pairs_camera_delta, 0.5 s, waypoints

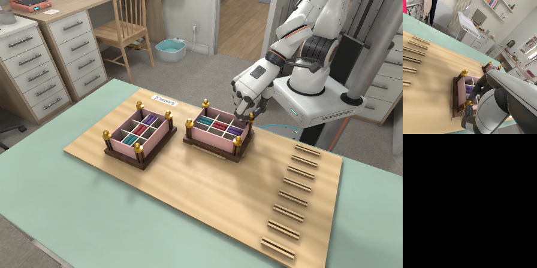R 164 -52 831, -2 71 70, -85 36 -39, 3, tips 25 48 154, 26 82 156, 9 64 89, -14 61 80, -29 53 81. Camera 632, 1 -71 -70

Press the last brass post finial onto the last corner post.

position x=+0 y=-5 z=-2 rotation rx=+0.0 ry=-0.1 rz=+0.0 grip=-3 thumb thumb_x=+1 thumb_y=+8 thumb_z=-3 index index_x=+1 index_y=-6 index_z=-3 middle middle_x=+0 middle_y=+0 middle_z=+0 ring ring_x=+0 ring_y=+0 ring_z=+0 little little_x=+1 little_y=-2 little_z=+2
